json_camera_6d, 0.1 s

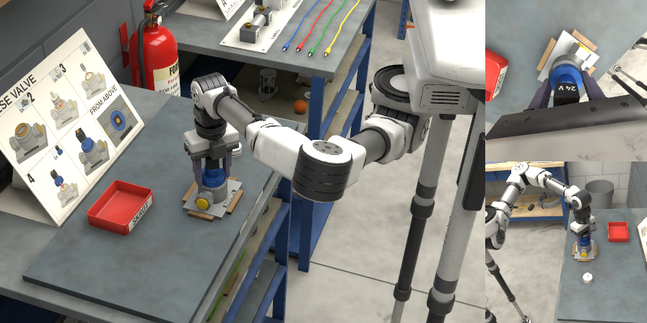R -68 30 1617, 0 78 62, 91 -26 33, 57. Base. Camera 1997, 0 -78 -62
{"arm": {"position": [-0.068, 0.030, 1.617], "rotation": [-0.425, -0.563, 0.709, 0.905, -0.263, 0.334], "gripper": 0.057}, "base": [0.000, 0.000, 0.000]}

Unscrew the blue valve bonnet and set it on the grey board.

{"arm": {"position": [-0.069, 0.029, 1.618], "rotation": [-0.790, -0.382, 0.480, 0.613, -0.490, 0.620], "gripper": 0.045}, "base": [0.000, 0.000, 0.000]}
